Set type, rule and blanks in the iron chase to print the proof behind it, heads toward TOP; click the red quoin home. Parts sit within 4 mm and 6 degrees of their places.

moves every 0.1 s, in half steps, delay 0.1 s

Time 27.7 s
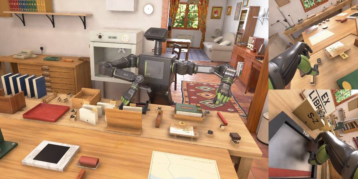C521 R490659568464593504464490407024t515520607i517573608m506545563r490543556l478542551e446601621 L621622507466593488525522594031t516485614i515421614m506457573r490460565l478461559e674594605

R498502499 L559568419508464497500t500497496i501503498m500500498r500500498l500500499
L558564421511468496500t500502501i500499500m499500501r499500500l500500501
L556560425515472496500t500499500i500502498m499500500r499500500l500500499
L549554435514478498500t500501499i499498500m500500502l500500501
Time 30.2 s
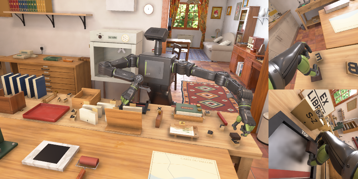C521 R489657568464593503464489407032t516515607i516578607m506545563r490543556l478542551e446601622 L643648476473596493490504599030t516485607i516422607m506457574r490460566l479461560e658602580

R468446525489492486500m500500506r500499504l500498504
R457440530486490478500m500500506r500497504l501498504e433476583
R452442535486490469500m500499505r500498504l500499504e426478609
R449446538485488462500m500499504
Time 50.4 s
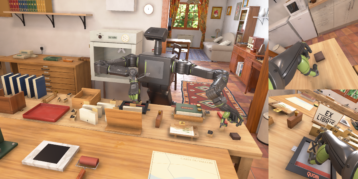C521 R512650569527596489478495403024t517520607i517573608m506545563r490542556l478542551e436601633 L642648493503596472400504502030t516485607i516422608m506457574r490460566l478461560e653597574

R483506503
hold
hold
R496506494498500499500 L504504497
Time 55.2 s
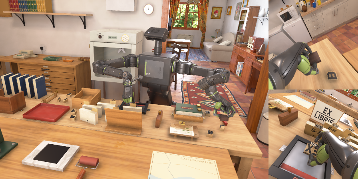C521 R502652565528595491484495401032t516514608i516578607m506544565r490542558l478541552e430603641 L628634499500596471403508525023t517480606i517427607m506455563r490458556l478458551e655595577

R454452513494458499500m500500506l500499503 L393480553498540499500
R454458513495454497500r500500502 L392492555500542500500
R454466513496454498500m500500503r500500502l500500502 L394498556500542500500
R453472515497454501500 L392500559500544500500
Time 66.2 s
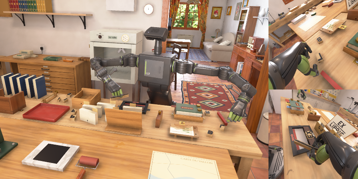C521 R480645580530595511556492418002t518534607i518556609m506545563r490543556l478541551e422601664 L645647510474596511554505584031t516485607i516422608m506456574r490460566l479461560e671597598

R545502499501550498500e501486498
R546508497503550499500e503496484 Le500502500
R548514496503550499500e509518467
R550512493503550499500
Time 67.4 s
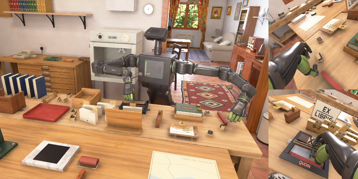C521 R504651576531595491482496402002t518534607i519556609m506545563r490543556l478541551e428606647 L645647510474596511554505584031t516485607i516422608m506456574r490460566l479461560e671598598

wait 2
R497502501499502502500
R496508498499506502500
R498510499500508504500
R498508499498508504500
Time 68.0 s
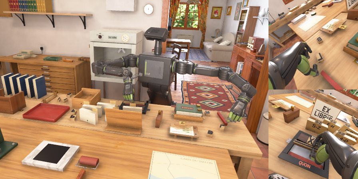C521 R504652576530595490480496402002t518534607i519556609m506545563r490543556l478541551e428606646 L645647510474596511554505584031t516485607i516422608m506456574r490460566l479461560e671598598

R500508500496504505500
R500510500495500506500
R499508502494500508500
R502506501493500505500
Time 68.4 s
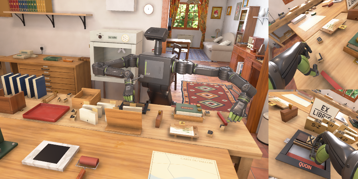C521 R504654575526596487477493403002t518534607i519556609m506545563r490543556l478541551e430608644 L645647510474596511554505584031t516485607i516422608m506456574r490460566l479461560e671598598

R506504501489500504500
R504504502485500499500
R497504501480500491500
R494506499480500491500
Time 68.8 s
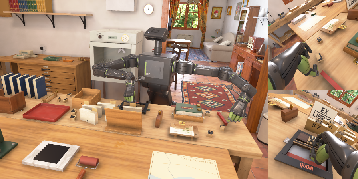C521 R505656574523595479477484404002t518534607i519556609m506545563r490543556l478541551e430611644 L645647509474596511554505584031t516485607i516422608m506456574r490460566l479461560e671598598

R495506497481500498500
R498504495486500502500
R498502495493500501500e500502500
R497500496
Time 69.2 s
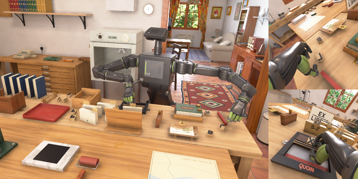C521 R504657573526591467477473407002t518533607i519556608m506545563r490543556l478541551e429617649 L645647510474596511554505584031t516485607i516422608m506456574r490460566l479461560e671598598

hold
R497500496500500500500
hold
hold
R497498496t500503499i500495497 L491506500
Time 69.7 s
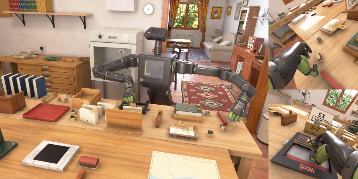C521 R504657573526590466477471407002t518533607i520555608m506545563r490543556l478541551e429616649 L645647510474596511554505584031t516485607i516422608m506456574r490460566l479461560e671597598

R497496496t500501499i500498499 L483516499
R496494498t500499500i500501500 L478524496500498500500
R495494497t500496500i500504500 L473530496
R489488499t500494500i500507500m500500501r500500501 L477536498501498498500
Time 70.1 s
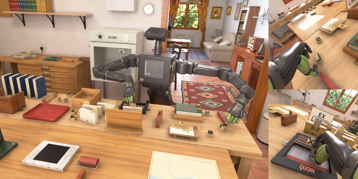C521 R504657573526590466477471407003t518532607i519556608m506545563r490543556l478541551e429616649 L642651509474596511553505585031t516485607i516422608m506456574r490460566l479461560e670598598

R480478504t500492501i499512500m500499505r500498503l500499504 L483534499
R461466508t500498500i498513501m500498507r500498506l500499503 L488526501500498500500
R439456511498502499500t499498499i497513500m500498508r500499504l501498506 L495518502t500496499i500505500
R417450516498504499500t497490500i497515500m500500506r500500503 Lt501495499
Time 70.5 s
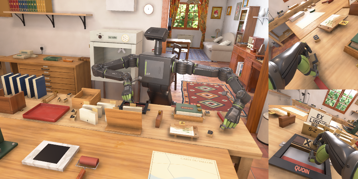C521 R500652573526590466477472407015t518525608i518566607m506544567r490541559l478540554e427612653 L638659509474596511552504585031t516485607i516422608m506456574r490460566l479461560e670598596

R403446518500504500500i498510500m500501504r500500502l500500503e472444591 L498500504i501505500
R395444516500504500500t498492500i499505500m500501503r500500502l500500502 Lt501495500i501505500
R391448514500506500500t500498500r500500502 Lt500500499i500501500
R387458515503506499500r500500502 Lt500498499i500503499m500500498r500500499l500500498
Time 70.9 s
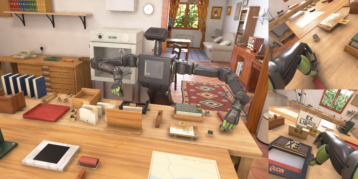C521 R479641576525590465474471408031t515516608i516579608m506544573r490541563l478540558e421602672 L638660509474596511552504585024t517481607i517427608m506456574r490460566l479461560e669598596

R384466515503506499500t501500500r500500502l501500501 Lt500495499i501505498m500500497r500500497l501500497
R381478516503506499500r500500502 Lt500494499i501506498m500500497
R380490520505506498500 L499496502t500494499i501506498m500500497r500500497l501499497
R381496523507506499500 Li501506498m500500497r500500497
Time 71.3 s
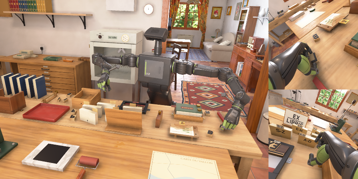C521 R454634579524591465469473409031t516516607i516579608m506544574r490541565l479539559e421598690 L638660509474596511552504585023t516480606i517427607m506456571r490460564l479461557e669598596

R380498524507506499500 Lm500500497l501499498
R382498528507506499500 Lm500500497r500500497l500500498
R383498531507506499500
R382498534510504498500 Lm500500497r500499497l500500498
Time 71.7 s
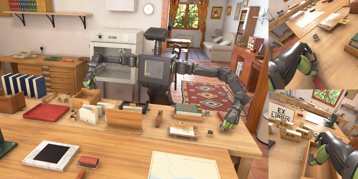C521 R427634584524592469465479409031t516516607i516579608m506544574r490541566l479539559e423597698 L638660509474596511552504585023t516480607i517427607m506456568r490460561l479460555e669598596

R383500535510504498500
R387500537509504500500e497494492 Lm500500497r500499498l500499498
R386506539510504498500e495492482 Le498496499
R388520535510502498500
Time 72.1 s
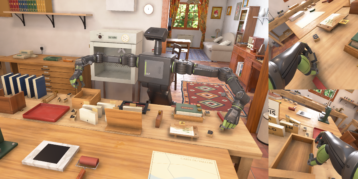C521 R401634592524594475461486409031t516516607i516579608m506544574r490541566l479539559e423597698 L638660509474596511552504585023t516480607i517427607m506456565r490459558l479460552e669598596

R397536530509502500500 Lm500499499r499499499l500499499
R417544525507502499500
R435546520504502500500
R454538513504502500500 Lt501494498r500498499
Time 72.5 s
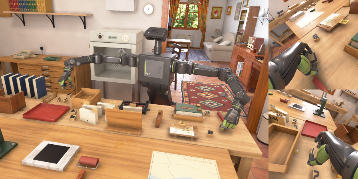C521 R380641599527595482460494409031t516516607i516579608m506544574r490541566l479539559e421598690 L638660509474596511552504585023t516480607i517427607m506455563r490458557l478459551e669598596

R472526509
R487514505
hold
hold
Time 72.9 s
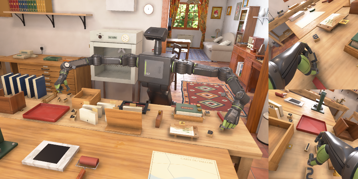C521 R372648601527595483459496409031t516516607i516579608m506544574r490541566l479539559e421600685 L638660509474596511552504585023t517480607i517427607m506455563r490457556l478458551e669598596

hold
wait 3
L502498501
hold
hold
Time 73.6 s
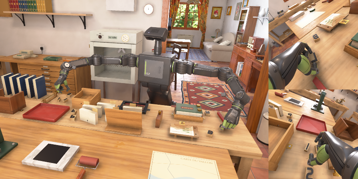C521 R372648601526595483459496409031t516516607i516579608m506544574r490541566l479539559e421600685 L638660509474596511552504585023t517480606i517427607m506455563r490457556l478458551e669598596

hold
L496484503
L490468506
L476452513
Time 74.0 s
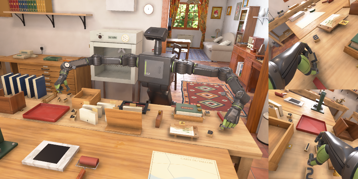C521 R372648601526595483459496409031t516516607i516579608m506544574r490541566l479539559e421600685 L637658509474596511552504585023t517480606i517427607m506455563r490457556l478458551e669598596

L460438519500498500500
L446426525500496500500
L433418528500496500500e507502517
Re500494500 L420418528500496500500e504502506
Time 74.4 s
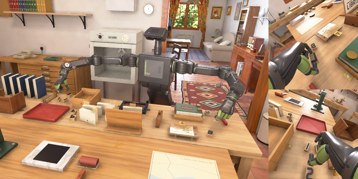C521 R372648601526595483459496409031t516516607i516579608m506544574r490541566l479539559e421600685 L627644513474596510550504586023t517480606i517427607m506455563r490457556l478458551e672597600

L410428530502494501500e498500495
L401448530502494501500
L393470533502494501500
L388486535502492501500
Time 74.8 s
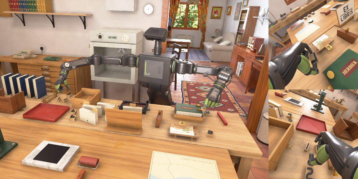C521 R372648601526595483459495409031t516516607i516579608m506544574r490541566l479539559e421599685 L606630519474596509547504588023t517480606i517427607m506455563r490457556l478458551e672597600

L387496537502492501500
L386498539502492501500
Re499500502 L388498540501492503500e467486449
L393498544501492503500e460484445
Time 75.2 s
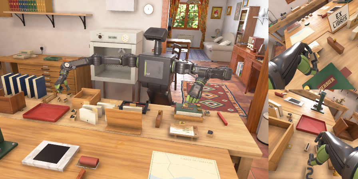C521 R372648601526595483459495409031t516516607i516579608m506544574r490541566l479539559e421599685 L581629528473596509542503591023t517480606i517427607m506455563r490457556l478458551e667596591

L393498548500492500500e453482440
L394500554500490500500
L397496557501490503500
L399500563502492501500
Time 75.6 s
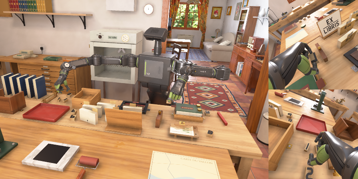C521 R372648601527595483459496409031t516516607i516579608m506544574r490541566l479539559e421600685 L556629539473596507536503593023t517480606i517427607m506455563r490457556l478458551e656592578

L401502563500492500500
L404508567500492500500
L407518569502492501500e385484445
L411528570501492503500
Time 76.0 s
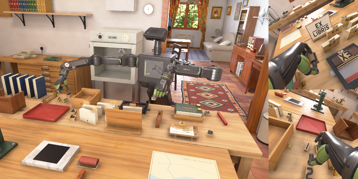C521 R372648601527595483459496409031t516516607i516579608m506544574r490541566l479539559e421600685 L534631553473596506531503595023t517480606i517427607m506455563r490457556l478458551e635589563

L413534571499492502500
L415540570502494501500
L416540569502494501500e361514489
L416542569500494500500e360516502
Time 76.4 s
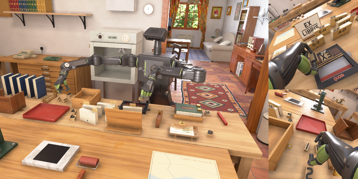C521 R372648601527595483459496409031t516516607i516579608m506544574r490541566l479539559e421600685 L514639569472596506525502597023t517480606i517427607m506455563r490457556l478458551e607590555

L419538563499496502500e375522511
L429534555e393524520
L442526543500498500500
L459520531
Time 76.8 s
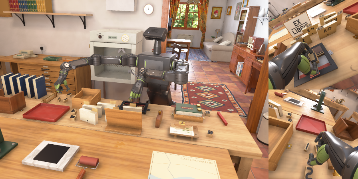C521 R372648601527595483459495409031t516516607i516579608m506544574r490541566l479539559e421599685 L497648582471596504523502597023t517480606i517427607m506455563r490457556l478458551e580594557

L473514520
L489504510501498503500
L498500504
hold
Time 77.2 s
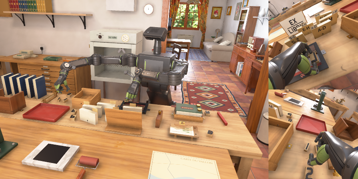C521 R372648601527595483459496409031t516516607i516579608m506544574r490541566l479539559e421599685 L491651586471596504521502598023t517480606i517427607m506455563r490457556l478458551e570597560

hold
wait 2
L504496500
hold
L504498500
